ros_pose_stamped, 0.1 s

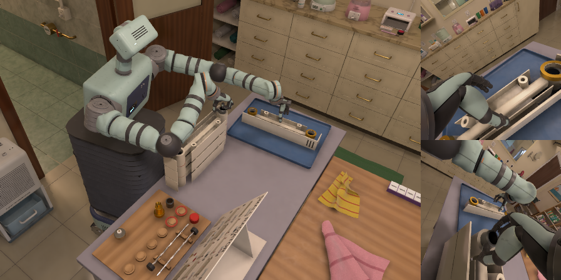R 489 81 1027, 0 0 -100, 77 64 0, 16, tips 14 20 91, 14 59 91, 5 38 53. L 734 276 930, 24 -14 -96, -17 -98 10, 66, tips 13 0 104, 18 -79 106, 3 -79 105. Base. Camera 821 -1034 1968, -23 68 -69, 93 36 4
right_pose: {position: {x: 0.4888, y: 0.0810, z: 1.0269}, orientation: {x: 0.425, y: 0.905, z: 0.001, w: 0.000}}
right_gripper: {position: 0.0158}
right_thumb: {thumb_x: 0.0140, thumb_y: 0.0201, thumb_z: 0.0907}
right_index: {index_x: 0.0143, index_y: 0.0592, index_z: 0.0914}
right_middle: {middle_x: 0.0052, middle_y: 0.0379, middle_z: 0.0530}
left_pose: {position: {x: 0.7338, y: 0.2761, z: 0.9302}, orientation: {x: 0.987, y: -0.078, z: 0.125, w: 0.063}}
left_gripper: {position: 0.0660}
left_thumb: {thumb_x: 0.0128, thumb_y: -0.0002, thumb_z: 0.1044}
left_index: {index_x: 0.0181, index_y: -0.0788, index_z: 0.1055}
left_middle: {middle_x: 0.0029, middle_y: -0.0787, middle_z: 0.1054}
base: {forward: 0.0000, left: 0.0000, turn_left: 0.000}

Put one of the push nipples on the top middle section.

right_pose: {position: {x: 0.4895, y: 0.0811, z: 1.0252}, orientation: {x: 0.425, y: 0.905, z: 0.001, w: 0.000}}
right_gripper: {position: 0.0130}
right_thumb: {thumb_x: 0.0140, thumb_y: 0.0206, thumb_z: 0.0906}
right_index: {index_x: 0.0142, index_y: 0.0588, index_z: 0.0914}
right_middle: {middle_x: 0.0052, middle_y: 0.0379, middle_z: 0.0529}
left_pose: {position: {x: 0.7337, y: 0.2760, z: 0.9304}, orientation: {x: 0.987, y: -0.078, z: 0.125, w: 0.062}}
left_gripper: {position: 0.0662}
left_thumb: {thumb_x: 0.0130, thumb_y: 0.0003, thumb_z: 0.1044}
left_index: {index_x: 0.0181, index_y: -0.0790, index_z: 0.1055}
left_middle: {middle_x: 0.0030, middle_y: -0.0789, middle_z: 0.1054}
